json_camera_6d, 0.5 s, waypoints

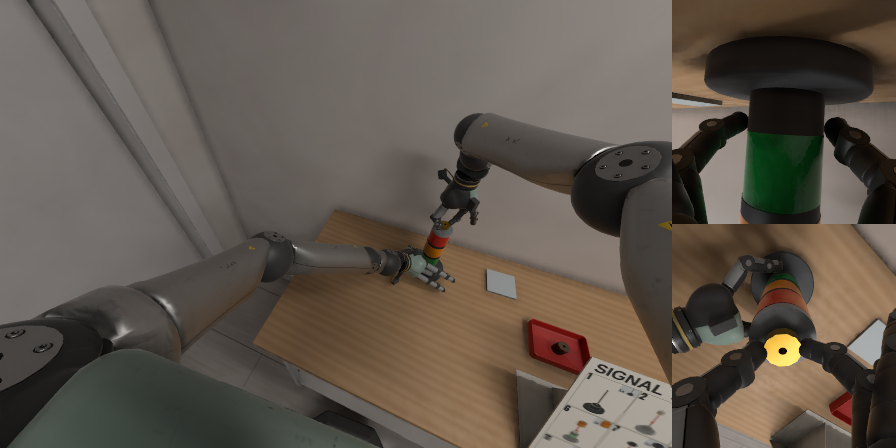R 321 -2 736, 1 67 74, 94 -26 23, 23, tips 0 -22 144, 23 84 143, 0 18 146, -23 81 144. L 316 130 875, 74 8 67, -47 -65 60, 59, tips 0 41 145, 23 -101 131, 0 -35 147, -23 -100 131. Base. Camera 777, 0 -68 -74
{"right": {"position": [0.321, -0.002, 0.736], "rotation": [-0.348, -0.693, 0.631, 0.937, -0.265, 0.226], "gripper": 0.023, "thumb": [0.000, -0.022, 0.144], "index": [0.023, 0.084, 0.143], "middle": [0.000, 0.018, 0.146], "ring": [-0.023, 0.081, 0.144]}, "left": {"position": [0.316, 0.130, 0.875], "rotation": [-0.489, 0.752, 0.441, -0.468, -0.653, 0.595], "gripper": 0.059, "thumb": [0.000, 0.041, 0.145], "index": [0.023, -0.101, 0.131], "middle": [0.000, -0.035, 0.147], "ring": [-0.023, -0.100, 0.131]}, "base": [0.000, 0.000, 0.000]}

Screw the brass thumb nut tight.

{"right": {"position": [0.321, -0.002, 0.736], "rotation": [-0.236, -0.721, 0.652, 0.972, -0.182, 0.150], "gripper": 0.008, "thumb": [0.000, -0.005, 0.137], "index": [0.023, 0.089, 0.140], "middle": [0.000, -0.006, 0.134], "ring": [-0.023, 0.080, 0.144]}, "left": {"position": [0.316, 0.130, 0.876], "rotation": [-0.489, 0.753, 0.441, -0.469, -0.653, 0.595], "gripper": 0.037, "thumb": [0.000, 0.021, 0.141], "index": [0.023, -0.096, 0.135], "middle": [0.000, -0.005, 0.138], "ring": [-0.023, -0.096, 0.135]}, "base": [0.000, 0.000, 0.000]}
